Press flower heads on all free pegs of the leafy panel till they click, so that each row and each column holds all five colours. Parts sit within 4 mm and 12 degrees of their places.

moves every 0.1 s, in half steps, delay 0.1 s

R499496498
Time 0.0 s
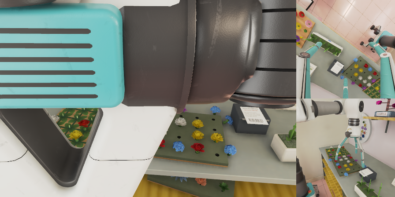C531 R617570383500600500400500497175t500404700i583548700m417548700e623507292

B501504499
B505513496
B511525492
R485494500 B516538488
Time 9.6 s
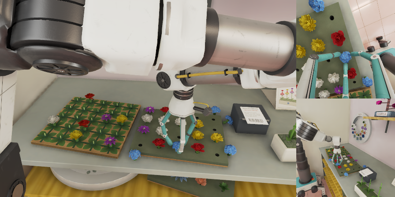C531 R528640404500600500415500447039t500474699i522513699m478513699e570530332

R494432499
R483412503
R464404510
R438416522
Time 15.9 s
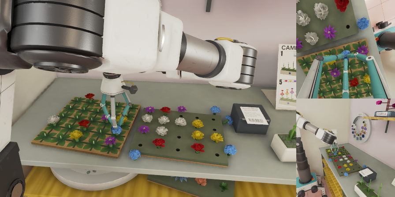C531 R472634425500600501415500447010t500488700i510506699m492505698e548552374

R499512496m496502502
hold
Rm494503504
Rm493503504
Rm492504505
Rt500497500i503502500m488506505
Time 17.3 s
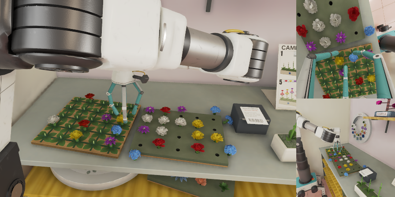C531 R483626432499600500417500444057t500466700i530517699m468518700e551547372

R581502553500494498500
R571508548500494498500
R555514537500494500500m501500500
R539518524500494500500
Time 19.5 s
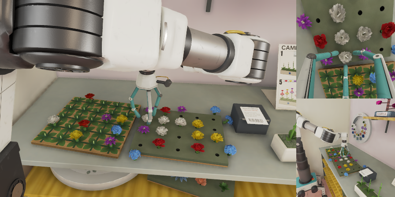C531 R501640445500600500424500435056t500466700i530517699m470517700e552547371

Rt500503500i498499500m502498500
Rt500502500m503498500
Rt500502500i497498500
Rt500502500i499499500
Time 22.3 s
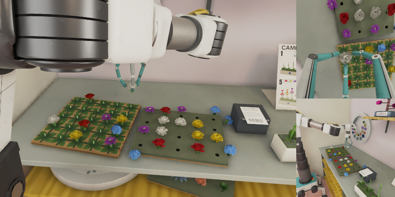C531 R484617471500600499424500435046t500471699i526515699m474515699e535540393

R493498507
Ri499499500
hold
Rm502499500
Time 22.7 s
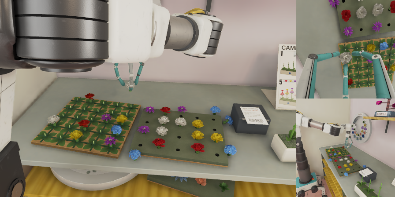C531 R483617473500600500424500435047t500471699i526516700m474515699e532540395

hold
Ri498499499
hold
hold
R498516498m502499499
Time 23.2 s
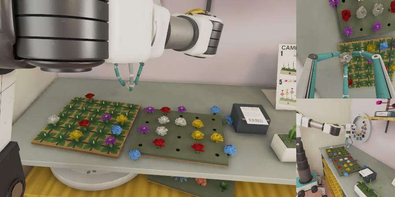C531 R483617473500600500424500435046t500471699i525515699m475515700e532540395

R498536500i499499500
R498560500
R498572500
R498572498
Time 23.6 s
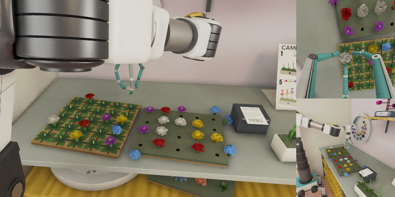C531 R483623473500600500424500435046t500471699i526515699m475514699e531543395

R498562498
R498542498m501500500
R498526498
R498512498
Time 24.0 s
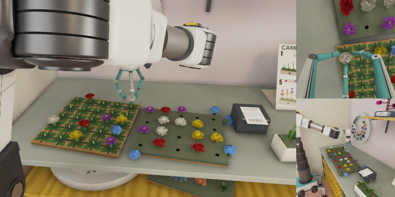C531 R483634473500600500424500435046t500471699i526515699m475514699e529548394

Rm501499500
hold
hold
hold
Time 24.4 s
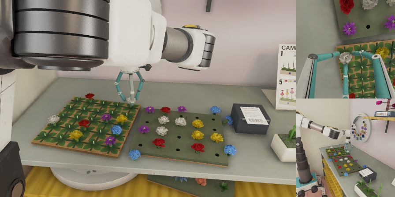C531 R483636473500600500424500435046t500471699i526515699m475515699e529549394

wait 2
R498502498m501500500
R498506498t500501500i501500500m501500500
Rt500499500m499500500
Rt500498500i502501500m498501500
R496498499t500497500i502501500m497501500
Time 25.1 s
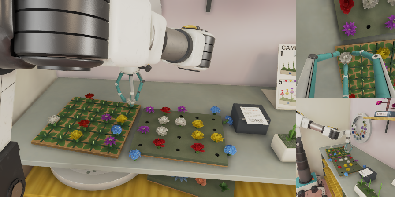C531 R483637473500600500424500435047t500471699i526515699m475515699e529550394

Rt500497500
Rm498501500
R498494498m499501500
R498484498
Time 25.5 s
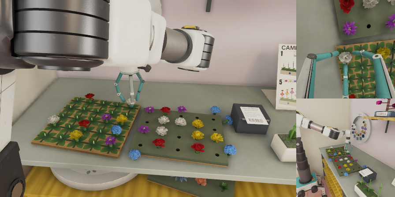C531 R483638473500600500424500435052t500467699i528516699m472516699e529550394

R500470498t500502500i498499500m503499500
R498462500t500508500i493496500m508496500
R498464500t500512500i490494500m510494500
R498474500t500512500i490494500m510494500
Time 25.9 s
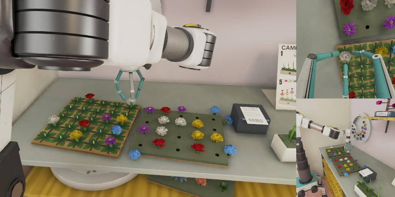C531 R483634473500600500424500435047t500470699i526515699m474515699e530548394

Rt500512500i490494500m510494500
R498494500t500504499i495497499m505497499
R498500500t500514495i482490493m518489493
R498502500t500503500i498499500m503498500
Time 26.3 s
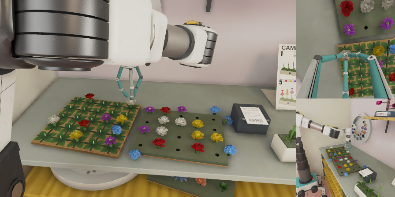C531 R483631473500600500424500435017t500485699i513507699m487507699e530547395

R498506498t500506498i492495497m508495497
R498512498t500516494i480489491m520489491
R496516497t500499501i500500501m501500501
R496516497t500498502i500501501m501500501
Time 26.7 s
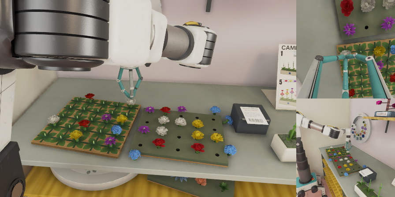C531 R483632473500600500424500435000t500493696i505502696m496502696e530548394

R496514497t500494503i506504503m493505503
R499514496m492506504
Ri503503502m489507505
Ri503503502m487508506
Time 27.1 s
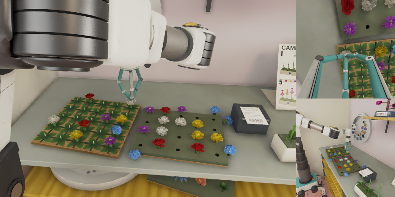C531 R483633474500600501424500435004t500488699i508504698m497502695e529548395

Ri503503502m486508507
Ri504503502m484509507
R497510495t500497500i506505502m480511507
R497500495t500491500i511507501m473516507
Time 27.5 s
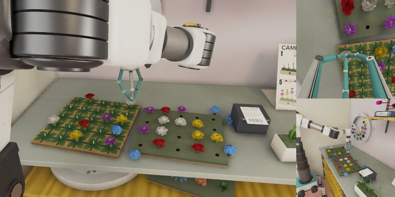C531 R483633474500600501424500435008t500487699i512507700m497502696e529548395

R499486492t500487500i511507500m464520507e511488498
R509470481500512500500t500484500i513507499m457525505
R528458466500528500500t500487500i509505499m476514500
R553458448500538500500m503498498
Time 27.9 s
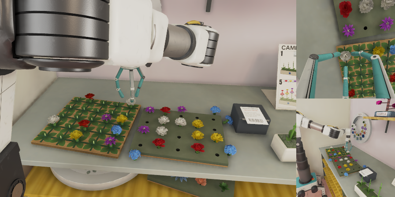C531 R485631472500600500422500438059t500470699i526515700m458524702e531547394

R570470432500540500500m513492498
R579486426500540500500i501500500m512493499
R581492424500540500500
R579498424498542500500
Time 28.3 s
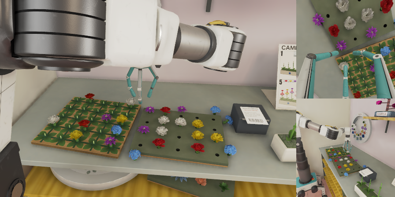C531 R497626461500600501409501459057t500466699i529517699m469518700e543545384

R579498426498542500500
R574504429498540500500
R565508436500540500500
R549516449500540500500
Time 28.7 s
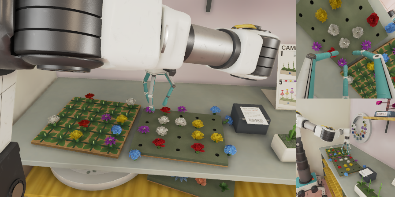C531 R513627446500600500401500487056t500466699i529517699m470517700e557542366

R534518465500540500500
R517518480498534500500e509498481
R508512491500528500500e503498492
R501506496500518500500
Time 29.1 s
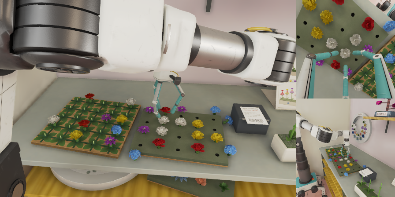C531 R518630442500600500400500509056t500466699i529517699m470517700e559542361

R498500498500508500500
hold
hold
hold
hold
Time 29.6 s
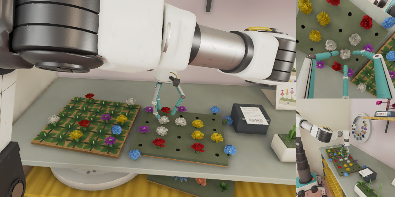C531 R518631442500600500401500513056t500466699i529517699m470517700e559542361

hold
R498510500
R498522502
R500534502
R500536502
R500534500
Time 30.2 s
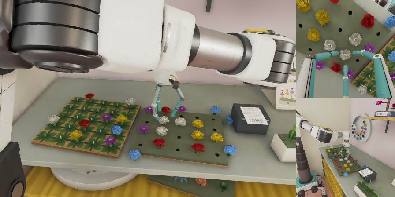C531 R518634442500600500401500513056t500466699i529517699m470517700e558543362

R498528500
R498516500
R496506497
hold
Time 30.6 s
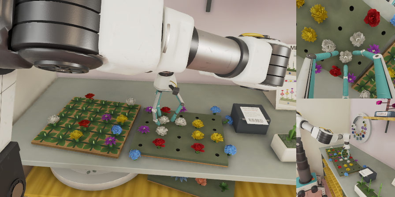C531 R518640443500600500401500513056t500466699i529517699m470517700e557546362

Rt500503500i498499500m503498500
Rt500502499m503498499
Ri497498499m503498499
Rt500501500i498499500m502499500
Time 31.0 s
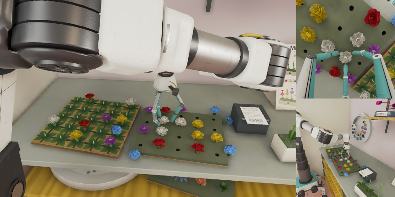C531 R518640442500600500401500513051t500468699i528516699m472516699e557546362

Rt500502501i498499500m502499500
hold
Rt500501500i497498500m503499500
Rt500501500m503499500
hold
Rt500502500m502499500
hold
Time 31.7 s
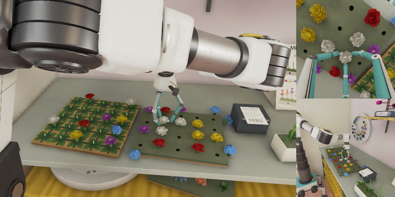C531 R518640442500600500401500513046t500469700i525515700m475514699e557546362

hold
R498486500i497498499
R498472500
R498446500
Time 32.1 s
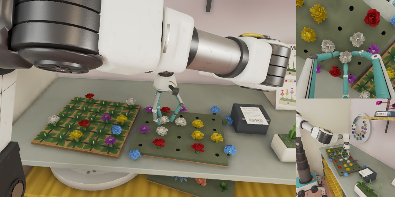C531 R518639442500600500401500513046t500470700i525514699m475514700e557546362

R494426499m502498499
R475406506i498499500
R451400514
R419416525m502499500e477486553
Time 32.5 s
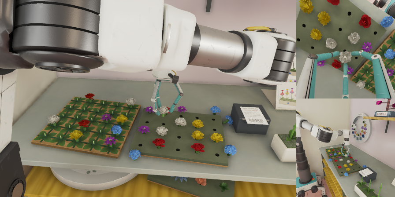C531 R514624444500600501401500513045t500470700i525514699m475514699e558541363

R393444535e460500571
R376474539e444512582
R372488542
R370496540
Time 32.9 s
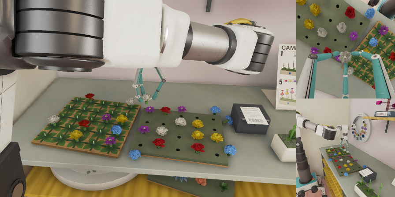C531 R497617450500600500401500513045t500470700i525514699m475514700e552541373

R372498540
R379498537
R389498535
R413496527
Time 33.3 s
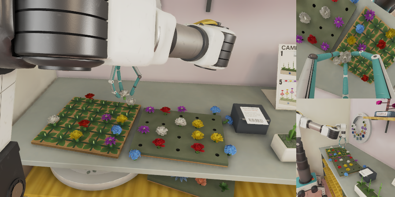C531 R475617457500600500401500513045t500470700i525514699m475514700e538545388

R434496520
R460496512
R475498506
hold
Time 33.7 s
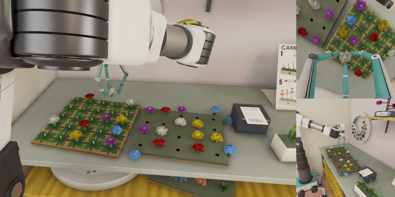C531 R464617461500600500401500513045t500470700i525514699m475514700e528547396

hold
Rm503500499
hold
hold
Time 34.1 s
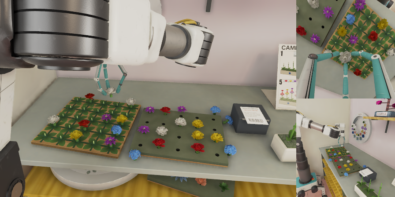C531 R463617461500600500401500513045t500470700i525514700m476514699e528547396

Rm501499499
hold
hold
R498516498m502499500
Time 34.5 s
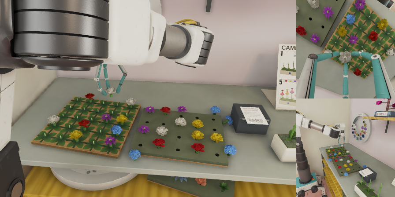C531 R463617461500600500401500513045t500470700i525514700m476514699e528547396

R498536500
R496560497
R496572497e493526495
R496572497
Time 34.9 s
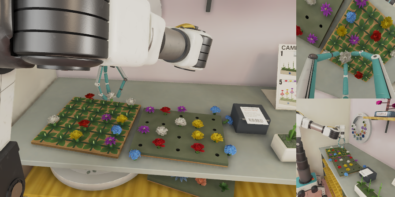C531 R463624461500600500401500513045t500470700i525514700m476514699e527550395

R498560498
R496544497
R498526500
R498512498
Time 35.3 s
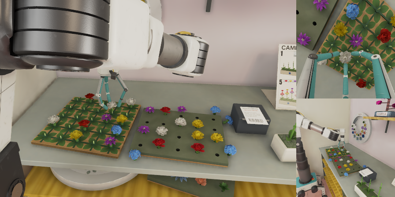C531 R463635461500600500401500513045t500470700i525514700m476514699e526554394

R498504498
hold
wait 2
Rm501498500
hold
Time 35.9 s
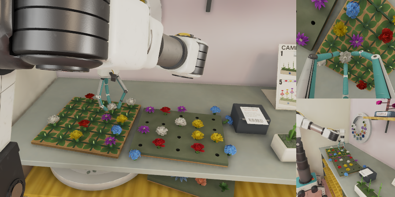C531 R463636461500600500401500513045t500470700i525514700m476514699e525555394

hold
R498502498i499500500m501500500
R498506498t500501500i500499500
R498506498t500499500i501500500m500501500
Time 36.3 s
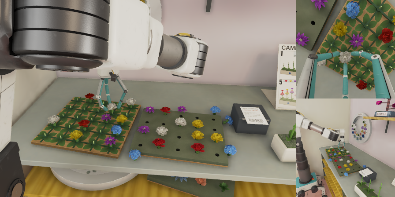C531 R463636461500600500401500513045t500470700i524514700m475513699e525555394

R498502500t500498500i502501500m499501500
Rt500497500i502502500m498501500
Ri503502500m497502500
hold
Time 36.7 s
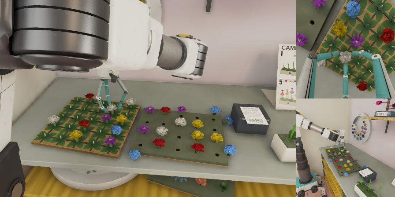C531 R463637461500600500401500513049t500468700i526515700m474515699e525555394

R498496498m498501500
R498484498
R498472498t500503500i497498500m503499500
R500464498t500509500i492495500m508496500
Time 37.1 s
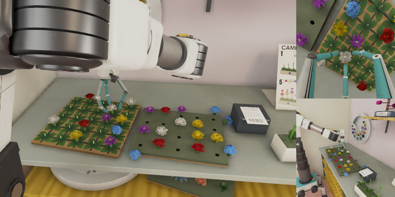C531 R463636461500600500401500513053t500467700i528517700m472516700e526555394

R503464496t500513500i489494500m510494500
R501474496t500513500i489494500m510494500
Rt500512500i490494500m510494500
Rt500505498i494496498m506496498
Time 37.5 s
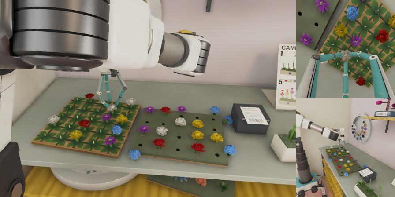C531 R464631461500600500401500513028t500480700i518511700m482511700e527553394

R498500498t500516494i480488492m520488492
R498502498t500501500i498499500m502499500
R498506498t500507499i492495498m508496498
R498512500t500495503i506504503m495504503
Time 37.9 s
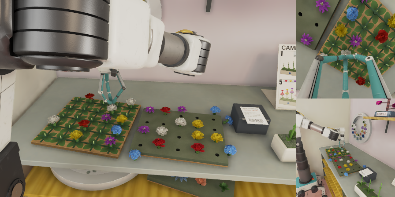C531 R464631461500600500401500513000t500493697i505503696m494503696e527553394

R498516500
R498516498
R498514498m498501501
R498514498t500499500
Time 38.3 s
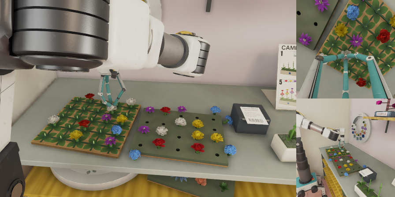C531 R464633461500600500401500513011t500488700i510505698m490506699e526554394

Ri501501502
Ri501502502
Rt500501500m501499500
Rt500505498i496499499m507496497
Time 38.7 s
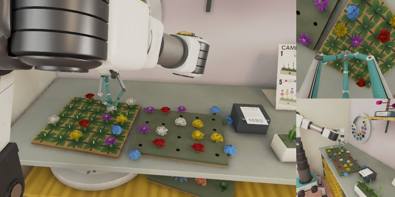C531 R463633461500600500401500513012t500487699i510505698m489506699e526554394

R498510498t500507498i494498499m508495497
R500498498t500500499i499501500m500500499
R505482497t500488501i510507502m486508502
R527466498500492500500t500479501i518511502m477513502
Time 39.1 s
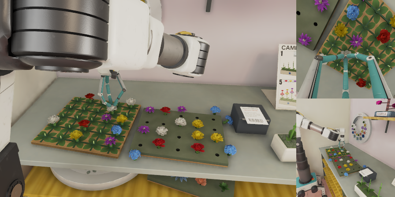C531 R464633461500600500401500513009t500488698i510506698m493504697e526554394

R551454500500486500500i518510501
R583460501500480500500t500491500
R603474500500480500500e560466465
R617486501500480500500m499501500
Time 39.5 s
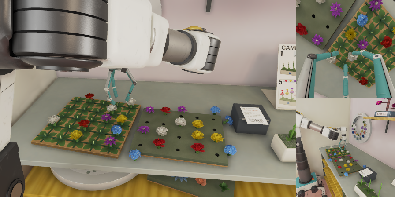C531 R474627461500600500400500504053t500467700i529517699m472516699e532550392

R621494501500480500500
R613504502500478500500
R601512502500478498500
R575518502500478498500
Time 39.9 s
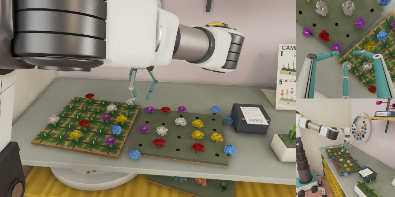C531 R498627462500600500401500489054t500467700i529517699m471517699e544545383

R551522500500480498500
R524520500500482500500
R508514499500486500500
R500506498
